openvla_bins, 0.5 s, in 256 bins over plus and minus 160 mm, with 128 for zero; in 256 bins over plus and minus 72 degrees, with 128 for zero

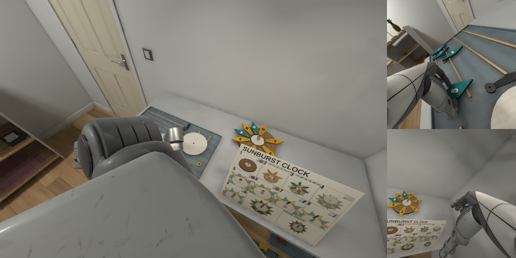R 338 1 201, 0 65 76, 85 -40 34, 104, tips 9 -10 133, 25 112 135, 7 113 135, -11 113 131. L -174 110 894, 0 64 77, 87 38 -32, 19, tips 16 -26 122, 18 -75 124, 7 -47 80, -11 -43 71. Base. Head 59 50. Camera 1618, 0 -65 -76

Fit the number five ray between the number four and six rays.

128 128 128 128 128 128 255 128 128 128 128 128 128 128 128 128 128 128 128 130 116 114 128 130 131 8 128 126 127 127 131 127 128 128 125 128 128 125 128 128 128 128 128
